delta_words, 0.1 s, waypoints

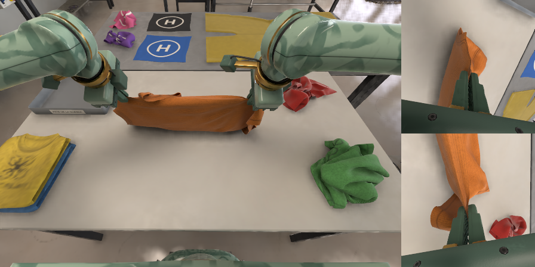R 134 314 338, 0 90 43, 0 -43 90, 4. L -210 321 356, 0 90 44, -1 -44 90, 3. Base. Head 0 54. Camera 516, 0 81 59, 100 0 0

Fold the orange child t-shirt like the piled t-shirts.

R down 11 near 11 tipaway 2 close 2 L down 11 near 10 tipaway 2 close 3 B500500500
